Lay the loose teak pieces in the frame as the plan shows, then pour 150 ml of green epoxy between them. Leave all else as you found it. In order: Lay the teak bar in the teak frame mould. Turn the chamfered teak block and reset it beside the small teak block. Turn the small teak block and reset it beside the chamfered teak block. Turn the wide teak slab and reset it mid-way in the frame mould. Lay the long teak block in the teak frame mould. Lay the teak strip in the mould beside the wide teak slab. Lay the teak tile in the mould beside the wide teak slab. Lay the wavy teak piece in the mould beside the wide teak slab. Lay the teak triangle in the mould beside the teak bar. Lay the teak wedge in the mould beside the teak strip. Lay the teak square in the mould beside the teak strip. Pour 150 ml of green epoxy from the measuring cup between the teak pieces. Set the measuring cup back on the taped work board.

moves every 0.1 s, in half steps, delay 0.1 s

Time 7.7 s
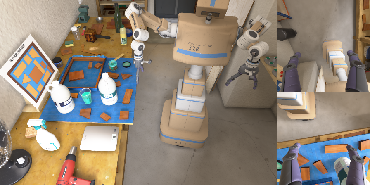C546 R499723506503600494473495404126t500426646i500574647e492631562 L641688444500600500403500522126t500575646i500426647e663626497

R523520496507506505500e511508457
R518516499507506505500e509508463
R515514500506504502500
R513508501504502501500
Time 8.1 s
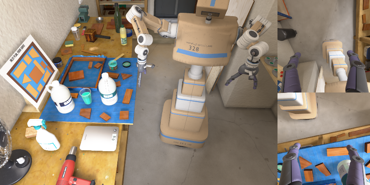C546 R503727505500600499469499405126t500426646i500574647e493632555 L641688444500600500403500522126t500575646i500426647e664626497

R508504501502502501500
hold
hold
hold
hold
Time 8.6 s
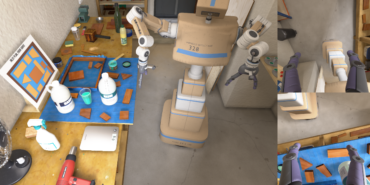C546 R504728505500600500469500405126t500426646i500574647e494632553 L641688444500600500403500522126t500575646i500426647e664626497

R504496501
R506494502
R506492502
R505494504
R503496503
hold
